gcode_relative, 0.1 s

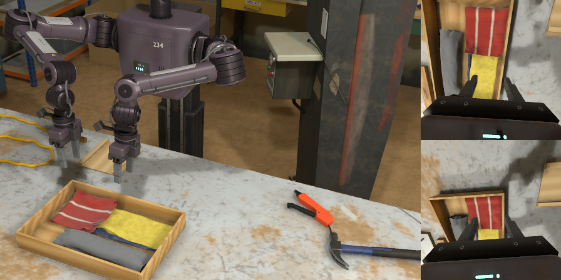R 490 -104 178, 7 9 -99, -100 -3 -7, 60. L 484 88 177, 7 -6 -100, -100 -2 -7, 60. Base. Camera 1596 810 1114, -79 -31 -53, -39 92 3

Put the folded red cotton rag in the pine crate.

T1 G91 G1 X-14.8 Y-7.0 Z0.9 A-0.6 B0.4 C0.0 S99.6
T2 G91 G1 X-16.0 Y11.1 Z1.0 A0.4 B0.7 C0.0 S100.1
